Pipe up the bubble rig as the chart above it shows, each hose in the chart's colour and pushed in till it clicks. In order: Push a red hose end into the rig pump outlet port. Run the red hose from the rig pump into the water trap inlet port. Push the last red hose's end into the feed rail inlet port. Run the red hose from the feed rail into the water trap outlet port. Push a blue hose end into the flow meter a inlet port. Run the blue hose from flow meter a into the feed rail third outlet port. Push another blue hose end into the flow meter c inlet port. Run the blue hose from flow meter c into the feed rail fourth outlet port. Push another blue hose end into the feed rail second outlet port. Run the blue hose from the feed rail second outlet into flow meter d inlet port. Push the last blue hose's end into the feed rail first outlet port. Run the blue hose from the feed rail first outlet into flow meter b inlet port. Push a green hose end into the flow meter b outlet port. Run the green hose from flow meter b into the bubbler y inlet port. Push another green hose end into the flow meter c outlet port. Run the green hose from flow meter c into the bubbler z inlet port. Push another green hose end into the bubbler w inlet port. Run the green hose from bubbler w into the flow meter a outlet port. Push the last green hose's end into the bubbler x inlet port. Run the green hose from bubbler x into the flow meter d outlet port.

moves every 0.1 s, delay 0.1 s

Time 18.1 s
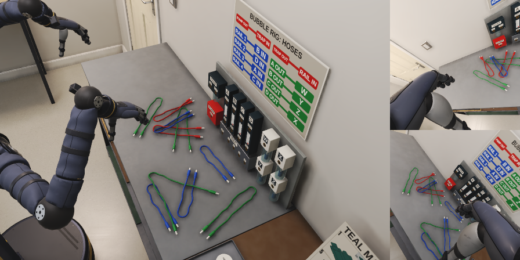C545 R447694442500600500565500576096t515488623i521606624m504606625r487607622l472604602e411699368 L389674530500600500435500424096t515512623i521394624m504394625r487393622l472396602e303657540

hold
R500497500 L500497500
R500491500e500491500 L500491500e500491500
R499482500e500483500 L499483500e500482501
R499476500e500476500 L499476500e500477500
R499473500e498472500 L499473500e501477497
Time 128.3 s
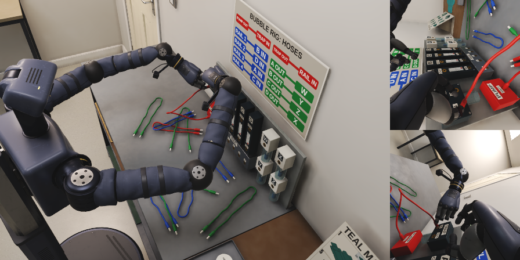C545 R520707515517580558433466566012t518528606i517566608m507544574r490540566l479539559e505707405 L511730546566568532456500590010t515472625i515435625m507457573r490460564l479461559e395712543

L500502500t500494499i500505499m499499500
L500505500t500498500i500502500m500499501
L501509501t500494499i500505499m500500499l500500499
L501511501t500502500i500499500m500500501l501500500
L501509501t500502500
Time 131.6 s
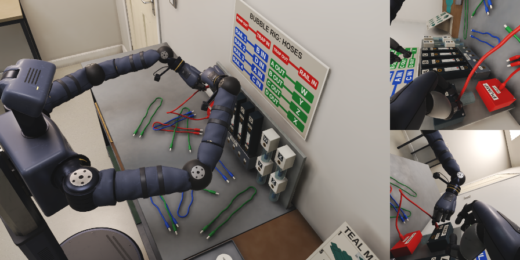C545 R519706514517580558433466566012t518528606i517566608m507544574r490540566l479539559e505707405 L512735547566568532457500590000t516462624i517446626m506455563r490457556l478458551e397714541

hold
hold
hold
L506501504
L508501504
L509500505
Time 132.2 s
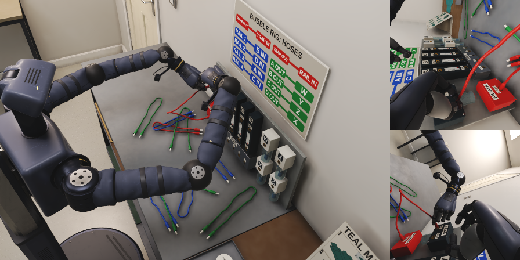C545 R519706514517580558433466566012t518528606i517566608m507544574r490540566l479539559e505707405 L512735547566569531457500590000t516461624i517446626m506455563r489457556l478458551e397714541

L510501506
L509502505
L510501506
L511501507
L511502507
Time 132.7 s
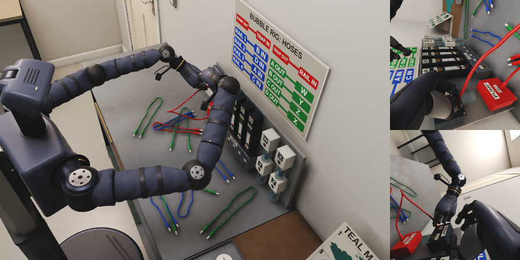C545 R518706514517579558433466566012t518528606i517566608m507544574r490540566l479539559e505707405 L513734547565569531457500590000t517461624i517446626m506455563r489457556l478458551e399713540

L511502507
hold
L511502507
hold
L510502506
L505502503t502471485i505530483m500500502r500501502l500500501
L499502500t499492496i501508495m500501507r501503504l501502505
L497502498t498508500i498491499m500501509r500502506
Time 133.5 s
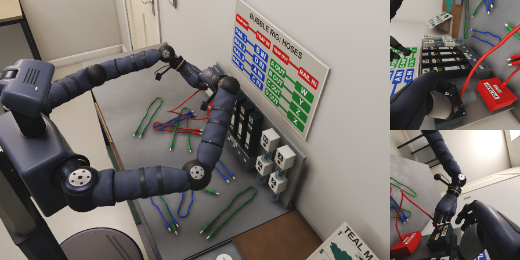C545 R519706514517580558433466566012t518528606i517566608m507544574r490540566l479539559e505707405 L513734547566568532457500590000t517462624i517445626m506456564r490458557l478458552e397714541

L496501497t498511501i498489500m500501507r500501504l501502506
L496500497t499511500i498488500m500500505r500500502
R498499500 L496498499t500506500i499495500m500500502r500500502
L494492498t500501500r500500502l500500502
L490485496t500499500r500500502l500500501
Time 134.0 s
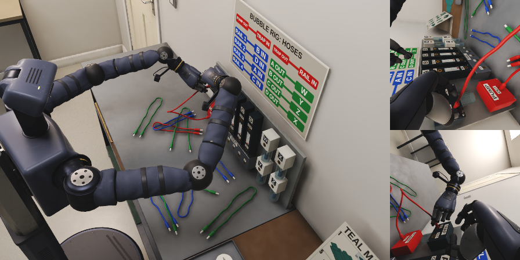C545 R520707514517580558433466566012t518528606i517566608m507544574r490540566l479539559e505707405 L511735546566568532457500590013t515473624i515433625m506457574r490460563l479461559e395715542

L482478491r500500502e482487513
R500499499 L474475486t500499500i500501500e474487516
L465475483r500500501
L459480481
L462487483
